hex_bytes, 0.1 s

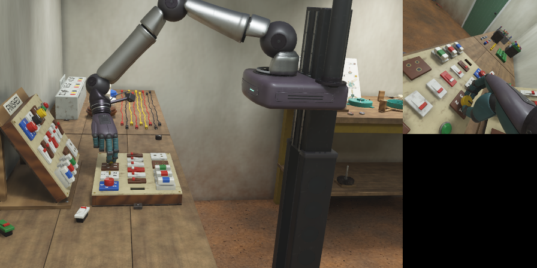R -257 481 1313, 2 100 1, 38 1 -93, 19, tips 15 28 125, 24 63 126, 6 62 125, -10 42 56, -22 41 51. Base. Camera 559, 2 28 96, 100 -6 0

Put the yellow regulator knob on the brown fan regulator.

7FD7FE81C800800800F3B800800800800800800800800800800800800800800800800800800
